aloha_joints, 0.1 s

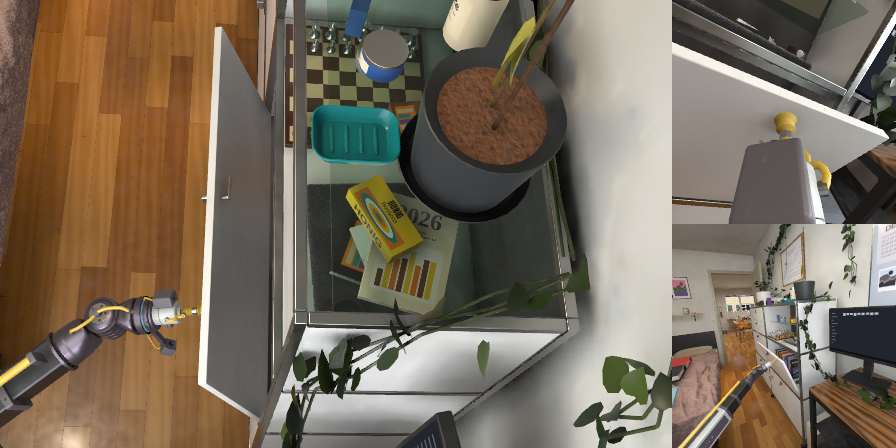R joints -35 109 63 91 -100 -33 48, 723 342 317, 93 -1 36, -23 -77 60, 0. Torso joints 39. Camera 734 -143 1782, 14 41 -90, 99 -2 14
[-0.609, 1.895, 0.063, 0.091, -1.748, -0.579, 0.842, 0.00, 0.039]

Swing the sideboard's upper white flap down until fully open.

[-0.656, 1.818, 0.040, 0.067, -2.110, -0.690, 1.160, 0.00, 0.039]
